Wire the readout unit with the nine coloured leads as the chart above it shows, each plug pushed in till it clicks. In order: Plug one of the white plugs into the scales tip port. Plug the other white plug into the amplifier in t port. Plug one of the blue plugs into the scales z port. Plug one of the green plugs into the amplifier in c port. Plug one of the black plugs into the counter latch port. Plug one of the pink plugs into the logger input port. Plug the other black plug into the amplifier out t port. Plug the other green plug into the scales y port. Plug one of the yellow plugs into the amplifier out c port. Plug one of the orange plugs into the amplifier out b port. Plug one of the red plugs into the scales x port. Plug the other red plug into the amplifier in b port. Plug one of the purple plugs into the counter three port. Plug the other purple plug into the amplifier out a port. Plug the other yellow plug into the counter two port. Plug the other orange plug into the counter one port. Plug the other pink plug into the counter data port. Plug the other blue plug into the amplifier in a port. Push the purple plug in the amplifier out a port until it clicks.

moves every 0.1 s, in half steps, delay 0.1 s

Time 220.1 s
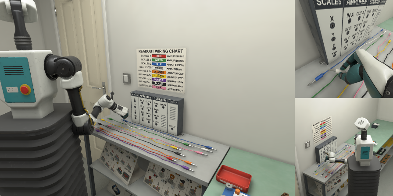C515 R455628571509586551598501481002t514532624i516552626m506545563r490543556l478542551e411602473

R521510489500556500500
R524522502498550500500
R525526516498538498500
R524522525498526498500
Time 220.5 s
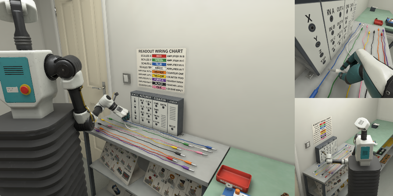C515 R460632569527586544585501447002t514532624i517552626m506545563r490543556l478542551e409600482

R513512517500514500500
R504502506
hold
R498496498
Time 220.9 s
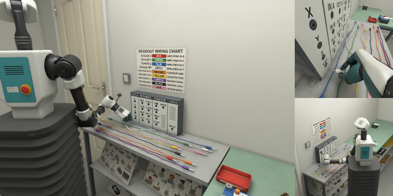C515 R463634572531586541579500439002t514532624i517552626m506545563r490543556l478542551e411598490

hold
hold
hold
R504498504500512498500
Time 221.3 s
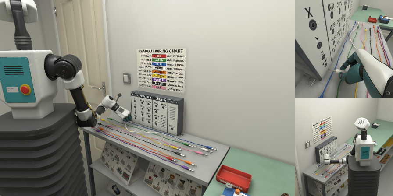C515 R463634572531586541580500439002t514532624i517552626m506545563r490543556l478542551e411598490

R510498505502524498500
R513498509502524498500
R513498511502516500500
R511496511
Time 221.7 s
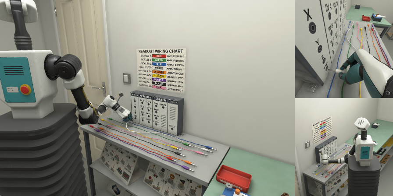C515 R465635573537585537571500430002t514532624i517552626m506545563r490543556l478542551e412596495

R509496511500502500500
hold
R500496502
hold
